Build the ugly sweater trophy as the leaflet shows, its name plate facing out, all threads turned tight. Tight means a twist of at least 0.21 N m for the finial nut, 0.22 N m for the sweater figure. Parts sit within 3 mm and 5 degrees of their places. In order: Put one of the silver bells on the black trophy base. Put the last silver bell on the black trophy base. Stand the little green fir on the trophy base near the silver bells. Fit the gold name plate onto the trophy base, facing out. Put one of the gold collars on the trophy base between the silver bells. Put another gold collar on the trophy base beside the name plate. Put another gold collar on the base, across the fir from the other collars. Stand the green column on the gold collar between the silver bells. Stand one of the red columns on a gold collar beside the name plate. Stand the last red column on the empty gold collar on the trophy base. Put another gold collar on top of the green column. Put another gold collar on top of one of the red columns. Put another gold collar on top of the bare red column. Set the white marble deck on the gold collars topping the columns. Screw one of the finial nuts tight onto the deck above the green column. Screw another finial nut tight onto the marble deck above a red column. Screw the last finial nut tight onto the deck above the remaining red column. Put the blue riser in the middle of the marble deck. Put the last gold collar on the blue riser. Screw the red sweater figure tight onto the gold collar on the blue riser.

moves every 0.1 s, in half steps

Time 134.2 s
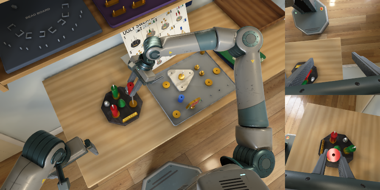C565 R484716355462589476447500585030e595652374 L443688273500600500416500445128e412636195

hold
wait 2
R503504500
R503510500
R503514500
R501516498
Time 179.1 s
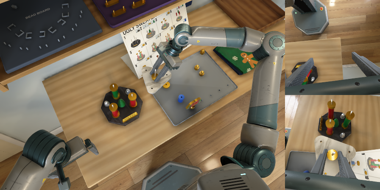C565 R511719377460589480455500589035e622660375 L443688273500600500416500445128e412636195

R396438446499516502500e410444493
R393448444499518502500
R389470442500518503500
R388488440502518501500
R391512443502516501500
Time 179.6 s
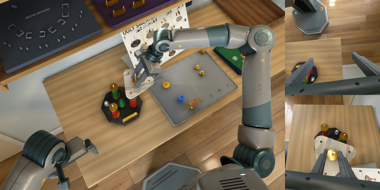C565 R488711365457589485467500595035e602649373 L443688273500600500416500445128e412636195

R397526445499516502500e394482484
R415532454499514502500
R435528464499510502500
R463516479
hold
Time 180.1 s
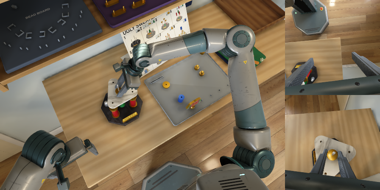C565 R470717356456589489476500597035e584646370 L443688273500600500416500445128e412636195

hold
hold
hold
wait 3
R506494499
hold
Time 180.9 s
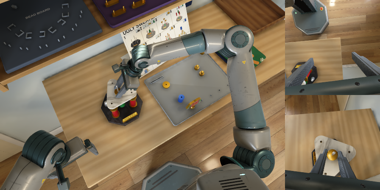C565 R469718356456589489476500597035e584646370 L443688273500600500416500445128e412636195

hold
hold
R504500501
R504506501500502503500
R504510501
R503510500
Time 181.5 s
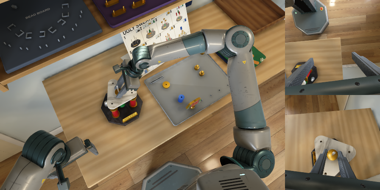C565 R470719356455589489477500597035e584647370 L443688273500600500416500445128e412636195

R503510500500500500500
R503512500
R503512500
R504510498
R504510498
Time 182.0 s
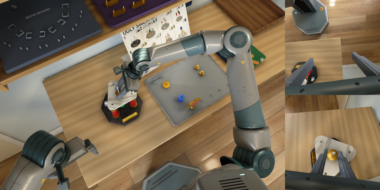C565 R470722356456589489477500597035e584648371 L443688273500600500416500445128e412636195

R504510498
R503510500
R503510500
hold
hold
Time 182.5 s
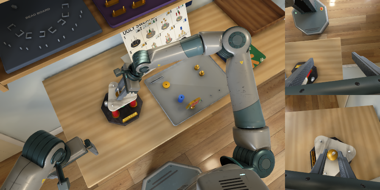C565 R470725356455589489477500597035e583650371 L443688273500600500416500445128e412636195

hold
R503500500500500500510
R503500500500500500509
hold
hold
R507496500
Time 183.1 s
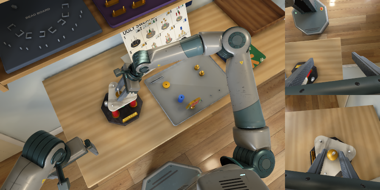C565 R470725356456589489477500597044e583650371 L443688273500600500416500445128e412636195

R525480503501494498500
R549466510502486494500
R577464523505470489500e547504509
R599478536506456485500e551516514
R607506549508446481500e548530519
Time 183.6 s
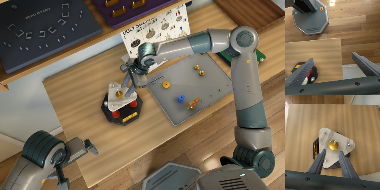C565 R480720359462591486463499593044e591650373 L443688273500600500416500445128e412636195

R604532557508446481500e537540521
R587542554510454483500
R569538544508464486500
R543524526506478492500
hold
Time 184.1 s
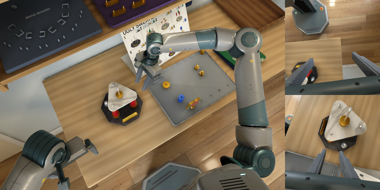C565 R497727369477595481437500578044e598656376 L443688273500600500416500445128e412636195

R508502503
hold
hold
hold
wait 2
R502508497e496512499 L503508500e500508503
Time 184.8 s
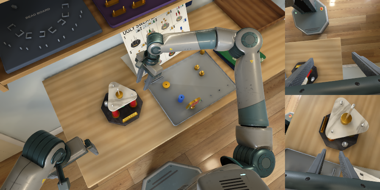C565 R498728370478596482435500576044e598657376 L443688273500600500416500445128e412636195

R502524497e496528499 L503524500e500524503
R503544500e494546501 L501544498e499544504
R503558500e496558502 L501556498e497556505
R503562500e496562502 L501562498e495560504
R501560498e496562502 L503560500e498558503
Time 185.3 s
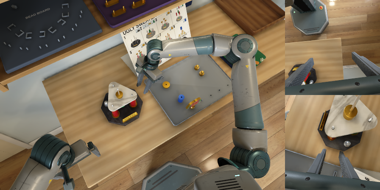C565 R498739370479596482435500576044e598665376 L443698273500600500416500445128e412645195

R501554498e494558501 L504554498e499556504
R501542498e496552499 L504542498e502550504
Re496536499 L501524498e502534504
hold
R503500500
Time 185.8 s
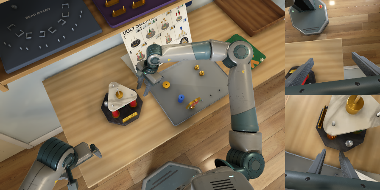C565 R498745370478596482435500576044e598674376 L443705273500600500416500445128e412654195

hold
L503500500
hold
hold
R526500511501494498493
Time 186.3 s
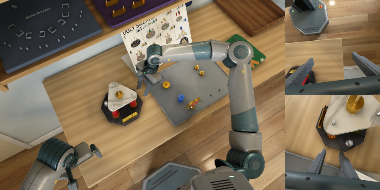C565 R498745370478596482435500576043e598675376 L443705273500600500416500445128e412654195

R555502526503488495500
R585504546506482495500
R603506555507478493500e565512502
R615508562509474491500e572512499
R619506564509474491500e573512497
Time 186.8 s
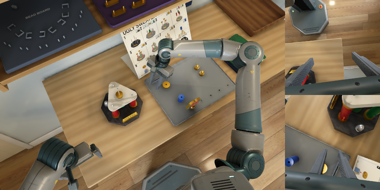C565 R517747381485598483424500566037e609677377 L443705273500600500416500445128e412654195

R620506565509474491500e574516496
R620506565510474493500e575518494
R620508565510474493500e572518492
R619506564510474493500e570520491
R618506566510474493500e568516487
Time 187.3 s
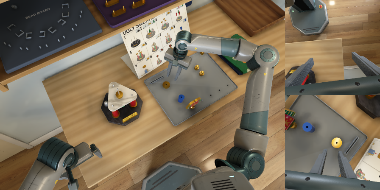C565 R543749395493599488413500550037e626680375 L443705273500600500416500445128e412654195

R618506566512474494500
R619508567512474494500
R619508564512474494500
R616506565512474494500
R611506561512476494500e558518480
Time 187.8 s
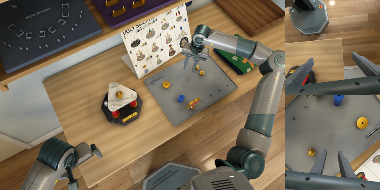C565 R568750409498600495405500532037e642685371 L443705273500600500416500445128e412654195

R595504552511478495500e547512482
R574502540508484496500
R544500524507490497500
R522500511
hold
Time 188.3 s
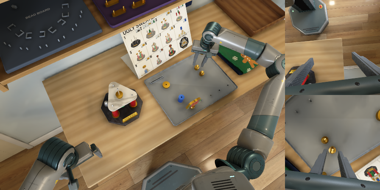C565 R580751416500600500403500523037e650688368 L443705273500600500416500445128e412654195

R501498498500500500500
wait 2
R501522498
R502546497
R502558497
R500550497
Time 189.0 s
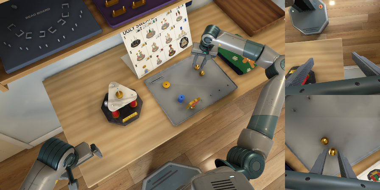C565 R580757416500600500403500523037e650690368 L443705273500600500416500445128e412654195

R500530497
hold
hold
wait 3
R500498497
R497498498
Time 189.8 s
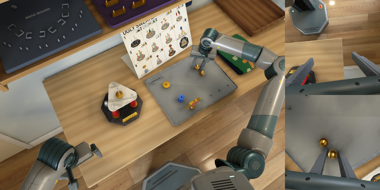C565 R580761416500600500403500523037e651692369 L443705273500600500416500445128e412654195

hold
hold
hold
R501498498500500500463
hold
hold
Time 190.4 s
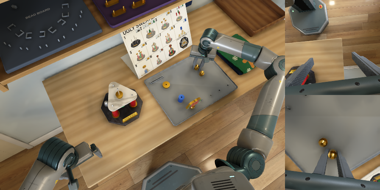C565 R579761416500600500403500523027e650692369 L443705273500600500416500445128e412654195

hold
R500492497
R500466497
R500436497
R501408498e491462496
R500390497500496500500e486454495
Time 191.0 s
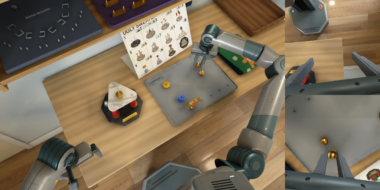C565 R580753416500600500403500523027e650689368 L443705273500600500416500445128e412654195

R498376496500488500500e482448495
R489372495500480500500
R458388480500474500500
R424416466500470497500
R393448454500470497500
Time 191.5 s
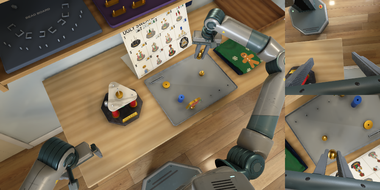C565 R576731414499600500401499511027e644679368 L443705273500600500416500445128e412654195

R376472450500470500500e412462521
R372486446500472500500e409468519
R370490445499472502500e405470516
R370492445499474502500e401476516
R370490445499474502500e395478514
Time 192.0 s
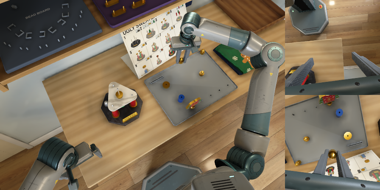C565 R547726403501600499401501488027e624671372 L443705273500600500416500445128e412654196

R369492447500472503500e390480510
R369492447502472501500e386482505
R370490445502472501500e384484501
R370490445500474500500e379486495
R370490445499474502500e376490491
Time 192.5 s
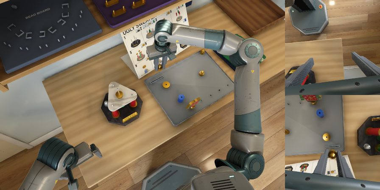C565 R518724392501600500405501468027e600667373 L443705273500600500416500445128e412654195

R372492446499474502500e376494486
R372490446500472503500e375496480
R372492446502472501500e372500473
R372494446502472501500e369504467
R372494446502474501500e367506460
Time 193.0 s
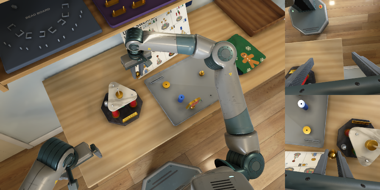C565 R490722381501600500414501450027e573666368 L443705273500600500416500445128e412654195

R372496446500474503500e369510454
R376496450500474503500e370514448
R395498455500478503500e386516449
R418498464502482501500e410514454
R452498478
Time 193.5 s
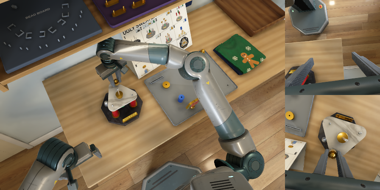C565 R467722371501600500423500436027e548668358 L443706273500600500416500445128e412654195

hold
R497498498499498502500
hold
hold
hold
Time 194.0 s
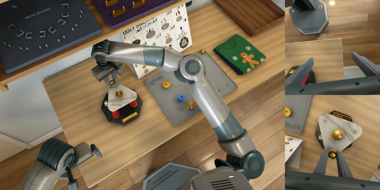C565 R462722369500600499425500433027e545668356 L443705273500600500416500445128e412654195

hold
hold
R506498499
hold
hold
